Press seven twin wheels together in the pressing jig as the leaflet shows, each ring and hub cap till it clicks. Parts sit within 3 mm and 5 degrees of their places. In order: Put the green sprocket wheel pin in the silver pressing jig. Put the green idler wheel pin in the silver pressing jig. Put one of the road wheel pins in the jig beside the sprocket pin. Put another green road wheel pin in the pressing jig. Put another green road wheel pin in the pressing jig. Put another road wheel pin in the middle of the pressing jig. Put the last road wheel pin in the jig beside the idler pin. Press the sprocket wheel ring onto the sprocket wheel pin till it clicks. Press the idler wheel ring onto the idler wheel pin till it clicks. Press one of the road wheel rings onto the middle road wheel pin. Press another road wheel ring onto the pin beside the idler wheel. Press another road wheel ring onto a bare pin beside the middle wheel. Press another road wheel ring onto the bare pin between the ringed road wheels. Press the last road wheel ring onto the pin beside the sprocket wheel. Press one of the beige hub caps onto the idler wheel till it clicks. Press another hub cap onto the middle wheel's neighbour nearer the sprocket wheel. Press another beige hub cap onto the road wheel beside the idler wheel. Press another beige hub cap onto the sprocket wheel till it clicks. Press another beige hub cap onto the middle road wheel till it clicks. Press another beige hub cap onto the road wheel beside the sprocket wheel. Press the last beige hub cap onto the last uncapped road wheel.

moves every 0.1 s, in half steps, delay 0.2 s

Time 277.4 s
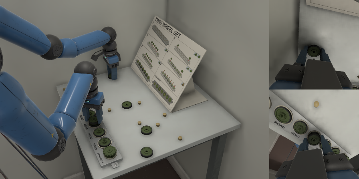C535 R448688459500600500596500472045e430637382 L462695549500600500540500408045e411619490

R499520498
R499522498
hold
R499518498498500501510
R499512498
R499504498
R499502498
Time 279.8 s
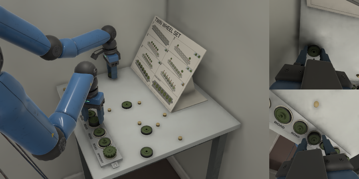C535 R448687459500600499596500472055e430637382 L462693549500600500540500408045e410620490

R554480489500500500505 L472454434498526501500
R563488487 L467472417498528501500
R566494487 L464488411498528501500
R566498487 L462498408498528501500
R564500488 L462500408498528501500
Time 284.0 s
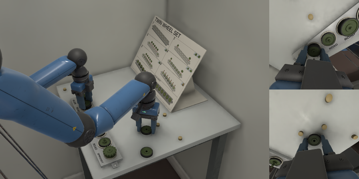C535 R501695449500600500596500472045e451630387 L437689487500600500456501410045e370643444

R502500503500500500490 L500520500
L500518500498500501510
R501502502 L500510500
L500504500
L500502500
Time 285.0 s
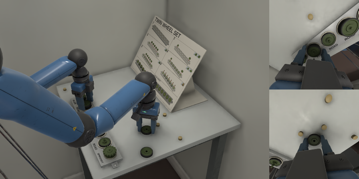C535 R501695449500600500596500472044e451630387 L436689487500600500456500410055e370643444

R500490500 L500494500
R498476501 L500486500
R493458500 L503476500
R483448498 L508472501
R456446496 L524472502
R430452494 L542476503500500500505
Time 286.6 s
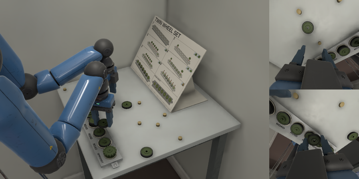C535 R458681446501600500596499472044e431640373 L464681489500600500456500410060e394639455

R494510499 L550508502
R500506500 L540510502
R500504500 L527514502
L518516501
L510514500
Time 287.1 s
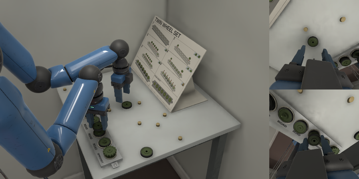C535 R455684445500600500596500472044e430640371 L478683490499600500456500410060e405635459

L503510500
L500506500
L500504500
hold
hold
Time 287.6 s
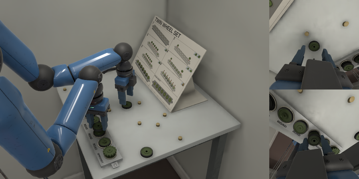C535 R454684445500600500596500472044e430640371 L481687490500600500456500410060e407634459

hold
R500504500 L499512498
R498508501 L499524498
R498510501 L499532498
R500510500 L500530500
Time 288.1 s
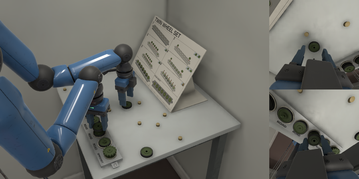C535 R454685445500600500596500472044e430640371 L481689490500600500456500410060e407634459

R500510500 L500520500
R500508500 L500510500
R500508500
hold
hold
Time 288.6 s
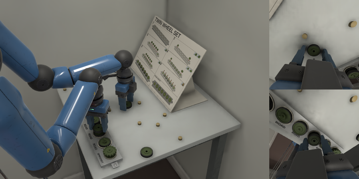C535 R454687446500600500596500472044e429640371 L481695490500600500456500410060e407634459

hold
R500502500 L501502502500500500460
R500498500 L501504502500500500460
R500496500 L500502500500500500460
R500494500
L499500498500500500460
L500500500500500500490
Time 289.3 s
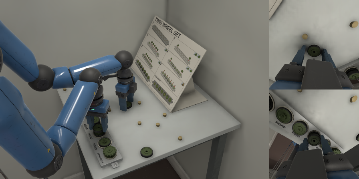C535 R454687446500600500596500472044e429640371 L481695490500600500456500410052e407634459

L500500500500500500490
R500498500 L500500500500500500490
hold
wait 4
R500502500
R500506500
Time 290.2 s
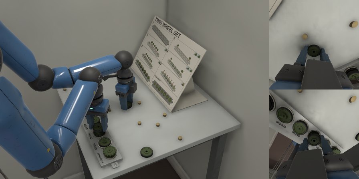C535 R454686446500600500596500472044e429640371 L481695490500600500456500410044e407634459

R500508500
R500508500
R499508498
hold
R500506500
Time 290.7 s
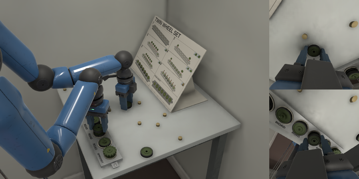C535 R454687446500600500596500472044e429640371 L481695490500600500456500410044e407634459

hold
R500500500
R500506500
R500512500
R500514500
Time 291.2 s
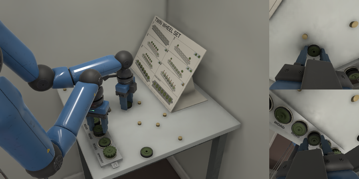C535 R454688446500600500596500472044e429640370 L481695490500600500456500410044e407634459

R500518500
R500520500 L501500502
R500522500
hold
R500520500500500500511
R500512500
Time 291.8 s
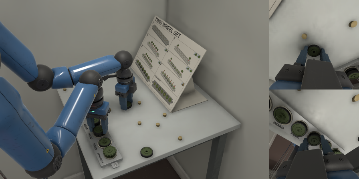C535 R454689446500600500596500472044e429640371 L481695489500600500456500410044e407634459

R499504498
R499502498
hold
hold
hold
hold
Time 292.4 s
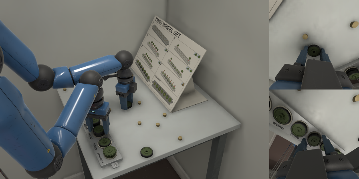C535 R454689446500600500596500472055e429641370 L481695490500600500456500410044e407634459

hold
R501492502 L500490500
R501484502 L499476498
R503476498 L496462498
R510470493 L486452495
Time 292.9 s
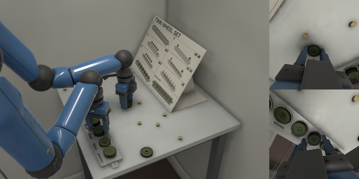C535 R454688446500600500596500472055e429640370 L481694490500600500456500410044e407634459

R528472484 L465448484
R546480475498500501505 L442452474
R554488469 L427468468
R557492469 L419486464
R557498469 L416496463
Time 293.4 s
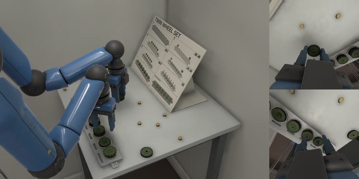C535 R462682441500600500596500472055e431640370 L471681486501600500456501410044e400637456

R557500469 L416502463
R557500469 L424504467
R557500469 L435506472
R557500469 L450510478
R557500469 L464514482
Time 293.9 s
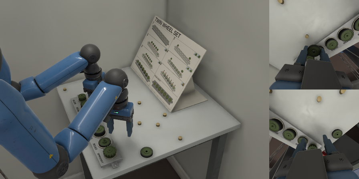C535 R478681433499600500596500472060e434640368 L450680476500600500456500410044e380642448

R555502470 L478514491
R555506470 L489512496
R549510472 L496510498
R540512477 L500506500
R529514482
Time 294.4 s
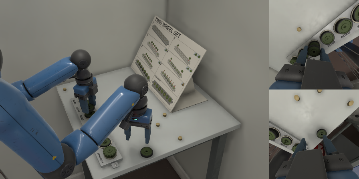C535 R493682424499600500596500472060e439640368 L442684473500600500456500410044e370643444

R520516490 L500502500
R511516494
R503512498
R499508498
hold
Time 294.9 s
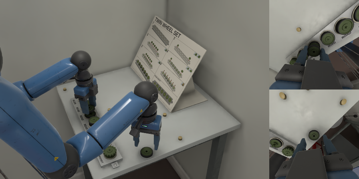C535 R500686421500600500596500472060e442639367 L442685473500600500456500410044e370643444

hold
hold
R498512501 L499502498
R498526501 L499508498
R499532498 L499510498
R499530498 L500510500
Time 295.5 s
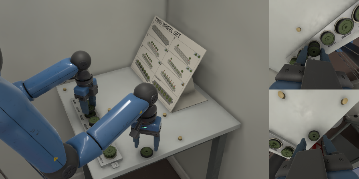C535 R499688421500600499596500472060e441639367 L442685473500600500456500410044e370643444

R500520500 L500510500
R500510500 L500510500
hold
hold
hold
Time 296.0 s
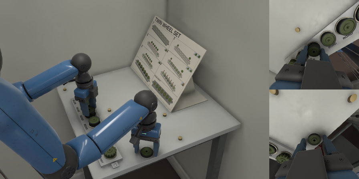C535 R499695420500600499596500472060e441639367 L442687473500600500456500410044e369643444

hold
hold
R500500500500500500460 L499506498
R500502500500500500460 L499512498
R500502500500500500460 L500514500
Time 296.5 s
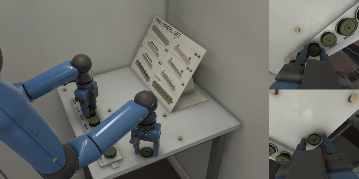C535 R499695420500600499596500472060e441640367 L442688473500600500456500410044e369643444

R500502500500500500460 L500516500
R501500502500500500460 L500520500
R501500502500500500490 L498522501
R502502503500500500490
R502502503500500500490 L498518501498500501511
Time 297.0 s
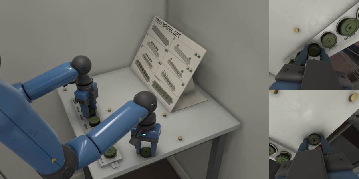C535 R499695420500600500596500472045e441639367 L442689473500600501456501410044e369643444

L500510500
L500504500
L500498500
hold
hold
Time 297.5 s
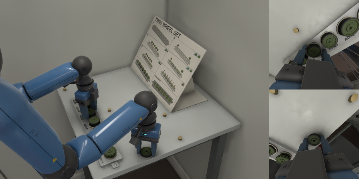C535 R499695421500600500596500472045e441640367 L442690473500600500456499410055e369643444

L500498500
hold
hold
R500488500 L500492500
R497474500 L500482500
R491456502 L508472504500496500500
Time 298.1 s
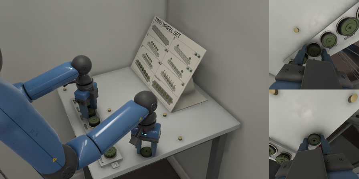C535 R499695421500600500596500472045e441640367 L442689473500600500456500410055e369643444

R479444506 L519466508500490500500
R451444515 L542472515500486500500
R421456523 L564482524500484500474
R402476527 L575490528500482500500
R398492528 L575494528500480500500
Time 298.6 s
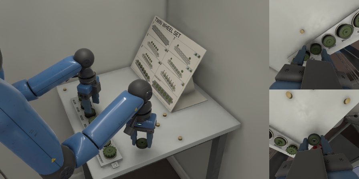C535 R494683422501600500596499472045e439640366 L447683475500600500462500407055e375643446

R406502525 L575498528500480500500
R417506521 L575498528502482499500
R433508518 L575498528502482499500
R450512513 L575500528500482500500
R469514509 L576502530499482498500
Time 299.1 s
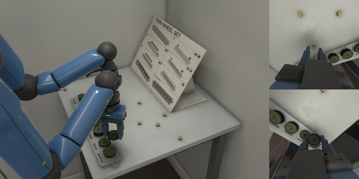C535 R468680429501600499596499472045e430642362 L468681483500600500479500402029e395639454

R485516504 L573502529500480497500
R494512502 L565506526502480499500
R498508501 L556510520502482499500
L541514514502486499500
L529516511500488500500
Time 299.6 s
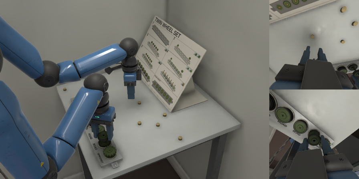C535 R460684432500600500596500472045e428642361 L488682490500600500498500400029e414630461

L515516506
L505514504
L500510500
hold
hold
